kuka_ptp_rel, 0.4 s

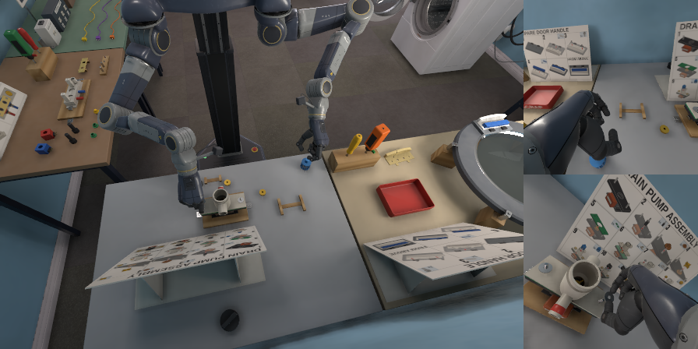R joints 35 59 -76 89 31 -76 47, 582 -135 104, -1 -1 -100, 100 -1 -1, 7, tips 18 31 107, 18 62 108, 6 44 65, -10 42 58, -22 41 53. L joints 78 95 -113 115 45 -29 98, 487 256 152, 20 -47 -86, -93 -37 -1, 16, tips 17 -26 107, 17 -69 108, 6 -44 74, -10 -40 66, -22 -39 59. Torso joints 583. Base. Camera 939 -21 863, -49 13 -86, 21 98 3

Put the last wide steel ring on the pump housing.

R: PTP_REL {A1 0.60, A2 -1.73, A3 -0.96, A4 -0.47, A5 -1.61, A6 1.89, A7 0.11}
R: GRIP(0.0)
L: GRIP(15.6)
